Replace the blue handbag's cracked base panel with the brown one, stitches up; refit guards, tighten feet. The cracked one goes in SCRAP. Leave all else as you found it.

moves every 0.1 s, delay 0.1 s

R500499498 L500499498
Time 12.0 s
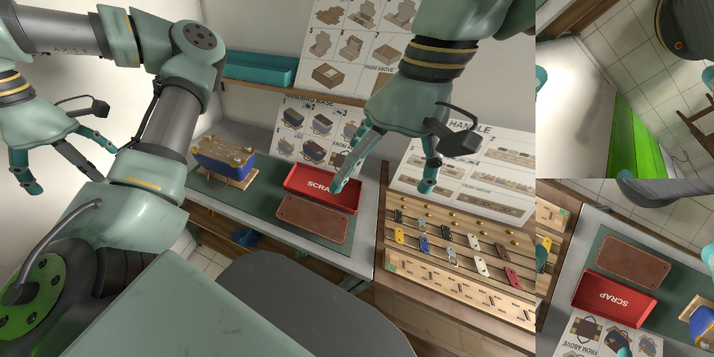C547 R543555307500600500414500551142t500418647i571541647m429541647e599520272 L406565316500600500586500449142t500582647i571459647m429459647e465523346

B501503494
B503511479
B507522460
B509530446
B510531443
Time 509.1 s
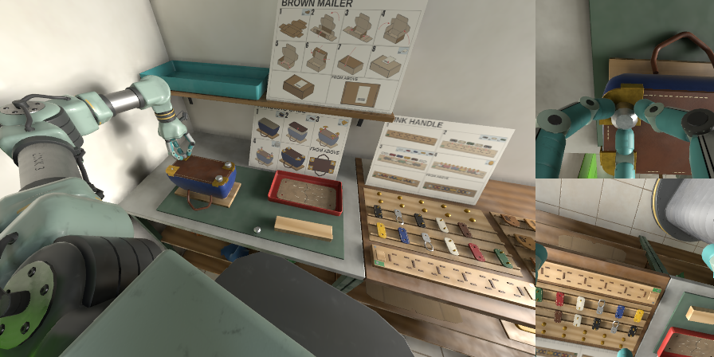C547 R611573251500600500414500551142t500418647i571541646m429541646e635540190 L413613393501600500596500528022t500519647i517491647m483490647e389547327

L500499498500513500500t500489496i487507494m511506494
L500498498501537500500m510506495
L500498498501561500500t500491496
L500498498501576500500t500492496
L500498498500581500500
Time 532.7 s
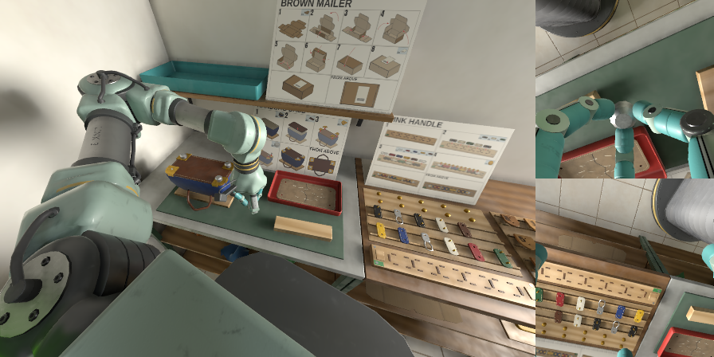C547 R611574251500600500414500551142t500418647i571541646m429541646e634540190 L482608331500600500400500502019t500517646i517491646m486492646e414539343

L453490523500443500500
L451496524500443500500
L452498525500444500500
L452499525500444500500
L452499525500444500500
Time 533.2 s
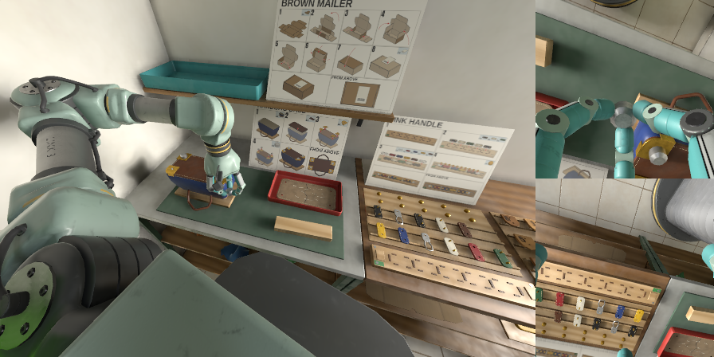C547 R611574251500600500414500551142t500418647i571541646m429541646e635540190 L466605340500600500422500438019t500517646i517491646m486492646e398540334

L451499524500444500500
L451499525500444501500
L451499524500444501500
L452499525500444501500
L452499524501444501500
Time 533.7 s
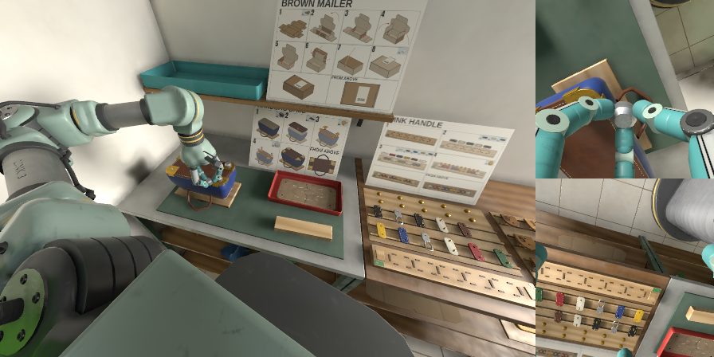C547 R611574251500600500414500551142t500418647i571541646m429541646e635540190 L446605351500600499495499400019t500517646i517491646m486492646e382549320

L452499524500444500500
L451499524500444500500
L451499524500443500500
L451499524500443501500
L452498524501444501500
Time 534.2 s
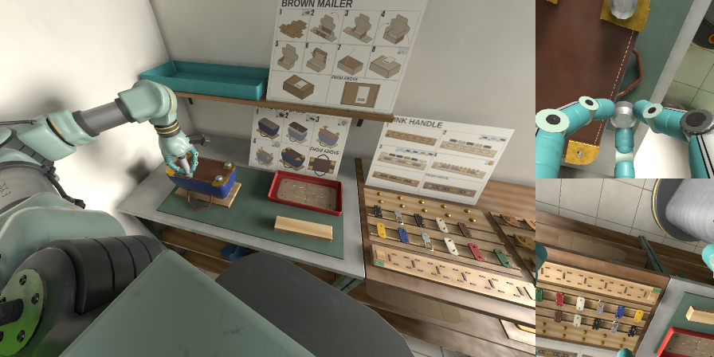C547 R611574251500600500414500551142t500418647i571541646m429541646e635540190 L429606360501600499560499420019t500517646i517491646m486492646e377554313

L452498524501444501500
L453499524501445501500
L458504521500448501500
Re501500501 L466507517500455501500e500504500
L478507510500469500500
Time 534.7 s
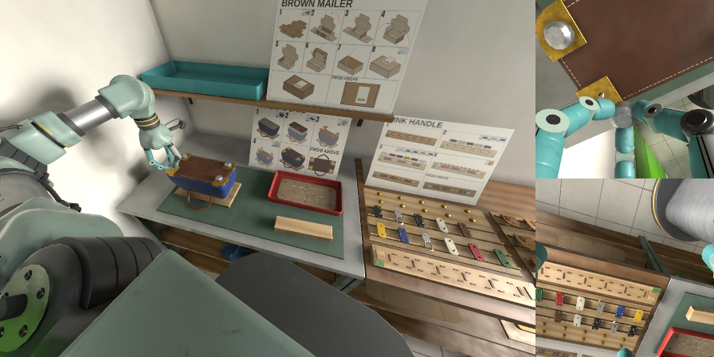C547 R611574251500600500414500551142t500418647i571541646m429541646e635540190 L411606370500600500598499482019t500517646i517491646m486492646e375556310

Lm512508494
hold
L499499499
L500499499501500501500
hold
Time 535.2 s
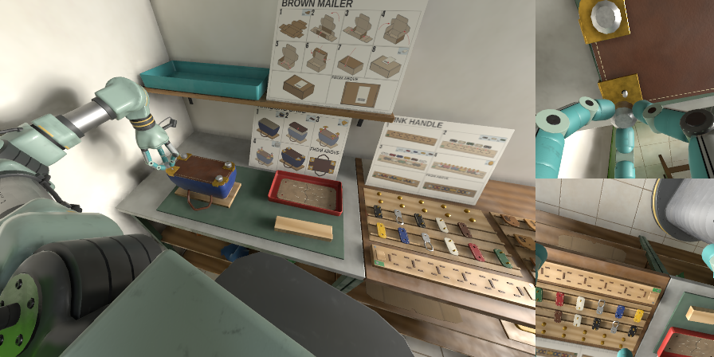C547 R611574251500600500414500551142t500418647i571541646m429541646e635540190 L407608372501600500600499502019t500517646i516490646m485492647e375557310

hold
hold
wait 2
Le500495502
hold
hold
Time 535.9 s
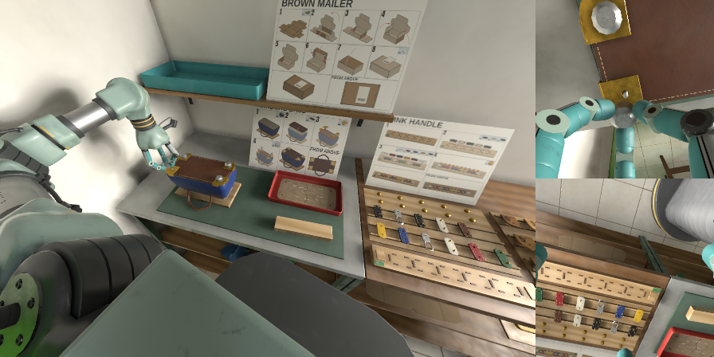C547 R611574251500600500414500551142t500418647i571541646m429541646e635540190 L407608372500600501600500502019t500517646i516490646m485492647e375557310

Re499500501 Le501492501
hold
hold
Re499500501 Le501493502
hold
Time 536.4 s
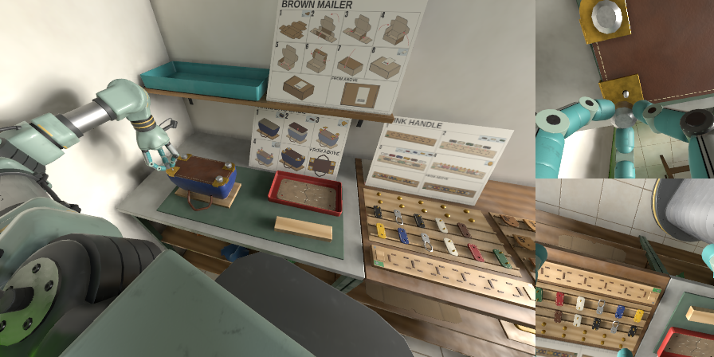C547 R611574251500600500414500551142t500418647i571541646m429541646e635540190 L406609372500600500600500502019t500517646i516490646m485492647e375555309

hold
Re499500501 Le501493502
hold
hold
Re499500501 Le501494502
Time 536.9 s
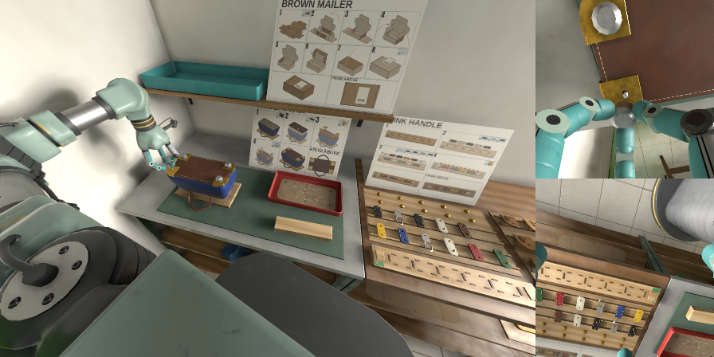C547 R611574251500600500414500551142t500418647i571541646m429541646e635540190 L407609372500600500600500502019t500517646i516490646m485492647e375553309

hold
hold
Re499500501 Le501493501
hold
Le502491501
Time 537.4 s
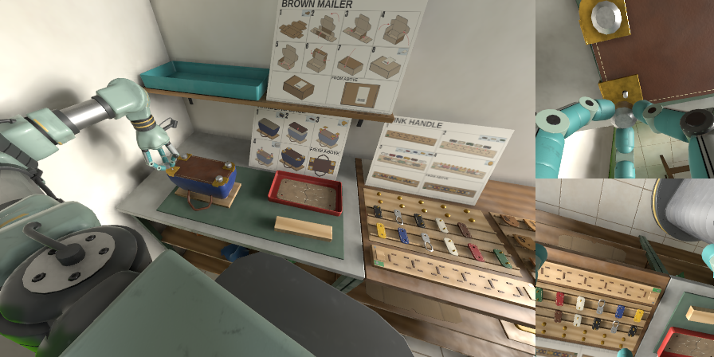C547 R611574251500600500414500551142t500418647i571541646m429541646e635540190 L407608372500600501600500502019t500517646i516490646m485492647e375552309

hold
Re500500501 Le502491502
L500498499
Le502490501
Le502489501
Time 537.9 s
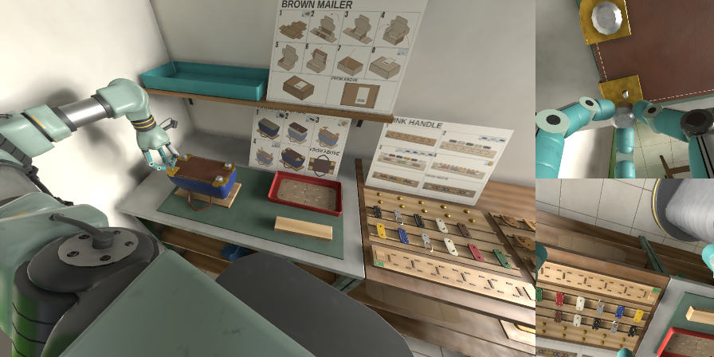C547 R611574251500600500414500551142t500418647i571541646m429541646e635540190 L407609372500600500600500502019t500517646i516490646m485492647e375548309

Le502487501
Li487508493m513507493e503486502
Le503484501
Le504480501
Le506477503
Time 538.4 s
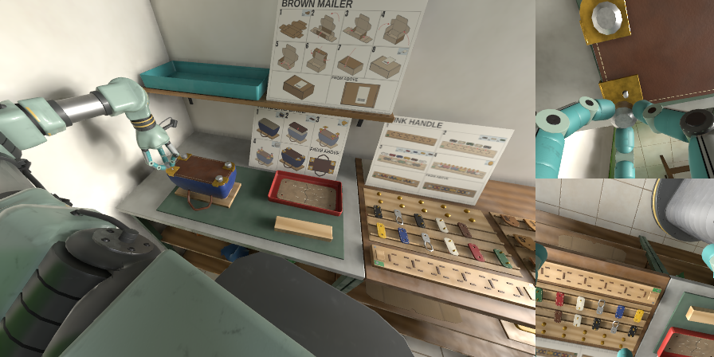C547 R611574251500600500414500551142t500418647i571541646m429541646e635540190 L407608372500600500600500502019t500517646i516491646m485491647e375542309

Le507475503
Le507478503
hold
hold
hold
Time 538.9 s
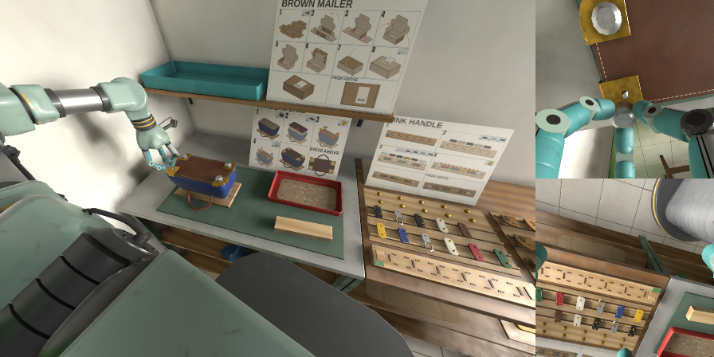C547 R611574251500600500414500551142t500418647i571541646m429541646e635540190 L407608372500600500600500502019t500517646i516491646m486491647e378533310

hold
L502503501500489500500
L504507504500479500500
L505511505500476500500
L503511503500482500500
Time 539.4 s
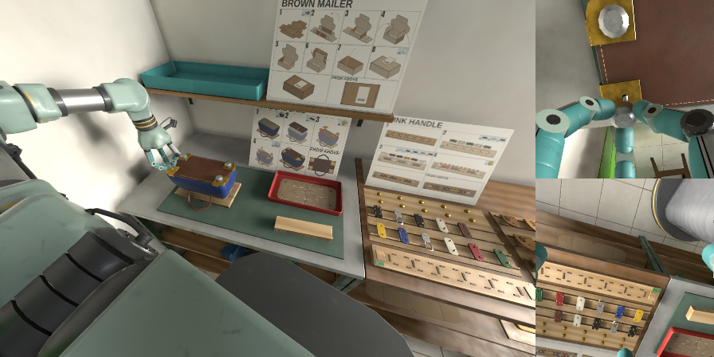C547 R611574251500600500414500551142t500418647i571541646m429541646e635540190 L407610373500600500599500514019t500517646i516491646m486491647e378533311

L502509501
L500507499
hold
hold
hold
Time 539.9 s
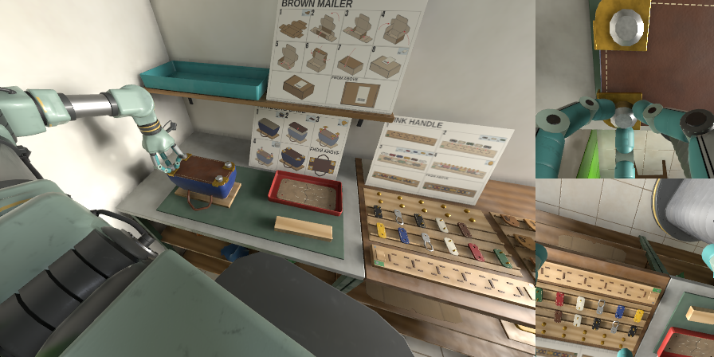C547 R611574251500600500414500551142t500418647i571541646m429541646e635540190 L408613374500600500597500526019t500517646i516491646m485491647e379535313

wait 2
L499499499500523500500t501488494i485508492m514508493
L499499499500546500500i484508492m515509492
L499499499500567500500
L499499498500575500500i485509491
L500499498500577500500
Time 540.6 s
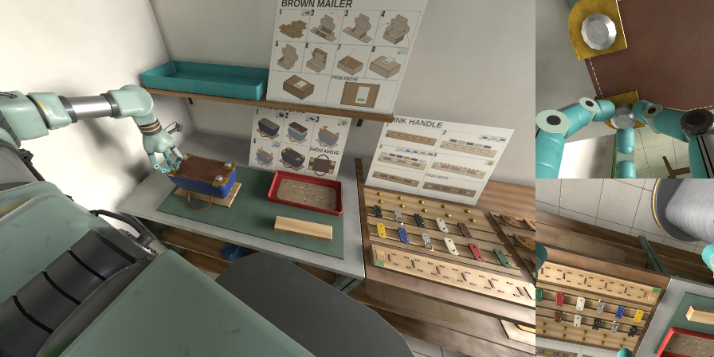C547 R611574251500600500414500551142t500418647i571541646m429541646e635540190 L408613374500600500599500490019t500517646i515490646m485492647e378538312

L500499498500578500500
L500499499500578500500
L500499499500578500500t501487494i486510492m517507491
L500499499500578500500
L500499498500578500500
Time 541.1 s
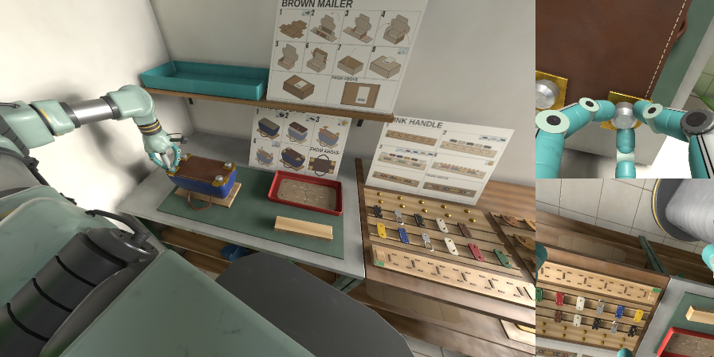C547 R611574251500600500414500551142t500418647i571541646m429541646e635540190 L408613374500600500541500409019t500517646i515490646m485492647e377543312

L500499499500578500500
L501499498500578500500
L501499498500578500500
L501499498500578500500
L501499498500578500500
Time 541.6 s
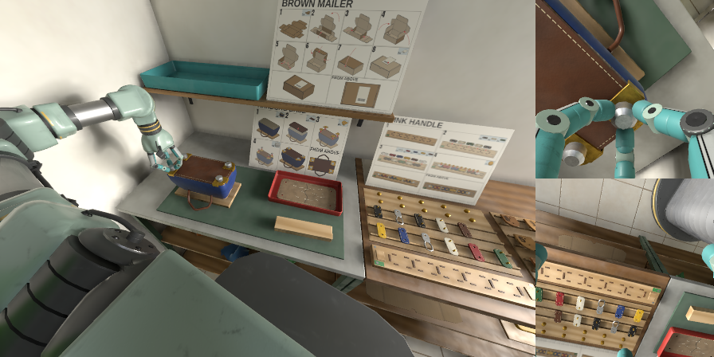C547 R611574251500600500414500551142t500418647i571541646m429541646e635540190 L408613374500600500441500419019t500517646i516491646m485492647e377546312

L501499498500578500500
L501499498500578500500
L501499498500578500500
L501499497500578500500
L501499497500578500500
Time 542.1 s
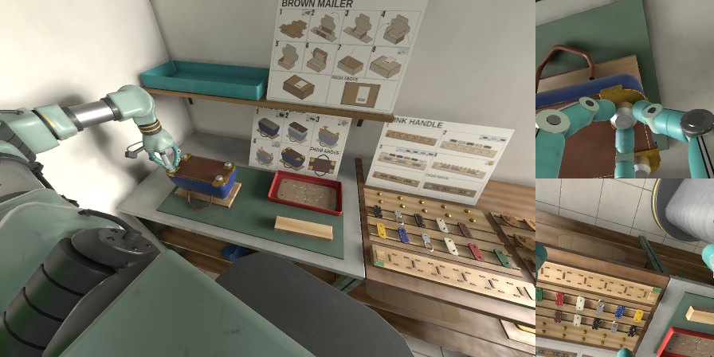C547 R611574251500600500414500551142t500418647i571541646m429541646e635540190 L408613374500600500401500511019t500517646i516491646m485492647e376547311

L501499497500578500500
L500499497500578500500
L500499497500578500500
L500499497500578501500
L500499497500578501500
